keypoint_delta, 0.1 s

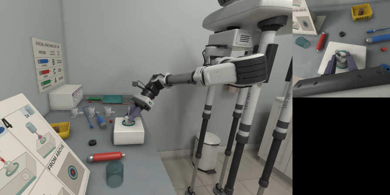R -65 267 615, -59 71 -38, -54 0 84, 30. Base. Camera 367, 1 26 96, 100 -5 0

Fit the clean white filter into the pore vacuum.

R500501500511500483489500517 B500500500
